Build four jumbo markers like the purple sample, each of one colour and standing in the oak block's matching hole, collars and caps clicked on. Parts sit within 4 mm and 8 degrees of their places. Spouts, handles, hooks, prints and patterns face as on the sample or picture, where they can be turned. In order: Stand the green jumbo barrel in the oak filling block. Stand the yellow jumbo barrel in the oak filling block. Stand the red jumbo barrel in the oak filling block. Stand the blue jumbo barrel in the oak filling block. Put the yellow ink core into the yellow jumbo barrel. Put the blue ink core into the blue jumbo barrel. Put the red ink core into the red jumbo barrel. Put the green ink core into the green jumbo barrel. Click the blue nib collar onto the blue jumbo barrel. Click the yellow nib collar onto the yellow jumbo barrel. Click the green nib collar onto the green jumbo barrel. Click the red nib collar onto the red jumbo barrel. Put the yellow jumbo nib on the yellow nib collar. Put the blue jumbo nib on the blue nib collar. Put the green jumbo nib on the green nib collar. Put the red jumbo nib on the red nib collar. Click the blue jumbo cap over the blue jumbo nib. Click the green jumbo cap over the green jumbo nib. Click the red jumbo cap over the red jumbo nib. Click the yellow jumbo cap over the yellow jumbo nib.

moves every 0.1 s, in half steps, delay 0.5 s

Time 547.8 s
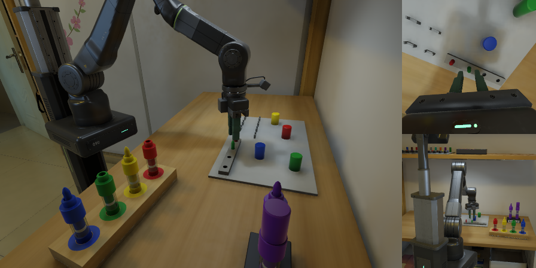C526 R521576401500600500519500402027e457460438

R496534500499500502500
R496538499
R498528499
R497514501
R497504501
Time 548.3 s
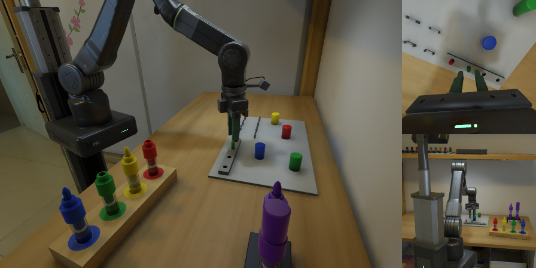C526 R521576401500600500519500402027e457460438

hold
R498498499500500500481
hold
hold
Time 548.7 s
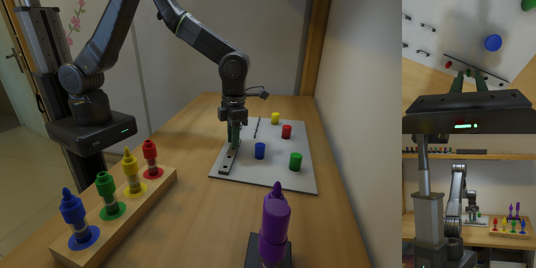C526 R520583400499600500519500402027e460464437

hold
hold
hold
hold
R498498499500500500497
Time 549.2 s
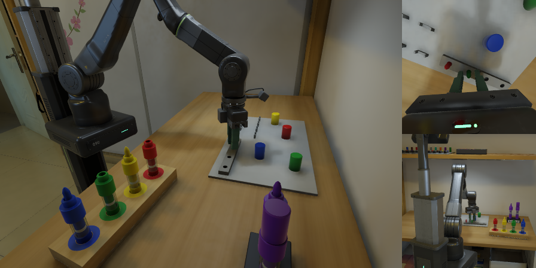C526 R520584401499600499519500402027e461464437

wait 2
R497480501
R496458499
R483436487
R467426473
R450428456
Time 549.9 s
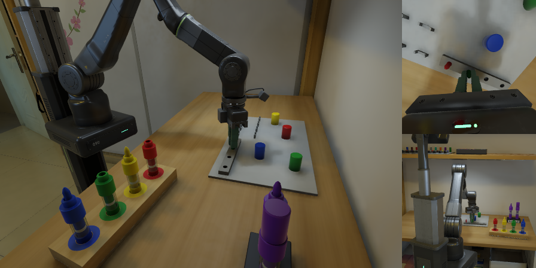C526 R520584400499600500519500402010e461464437

R438438443
R430446436
R426452434
R423458431
